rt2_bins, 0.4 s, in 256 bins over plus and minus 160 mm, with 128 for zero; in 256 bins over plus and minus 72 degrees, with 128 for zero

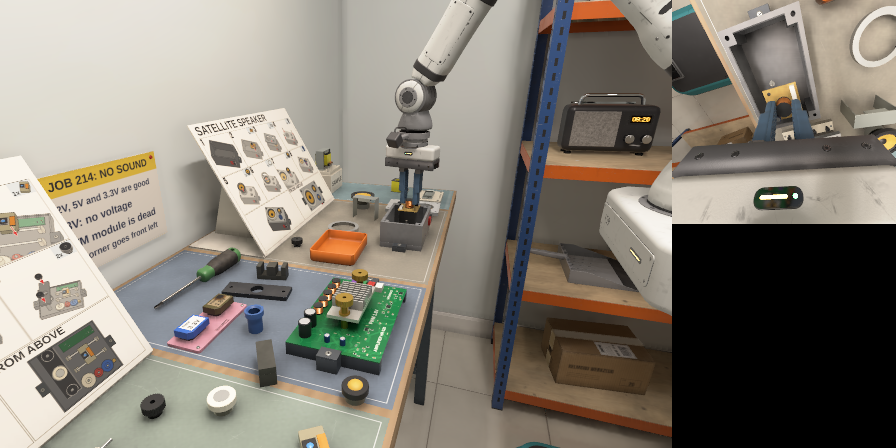R 539 -134 86, 0 0 -100, 98 -20 0, 18. Base. Camera 397 748 357, 32 -88 -35, -94 -34 -1

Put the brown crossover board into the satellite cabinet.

0 128 127 106 128 128 128 235 128 128 128
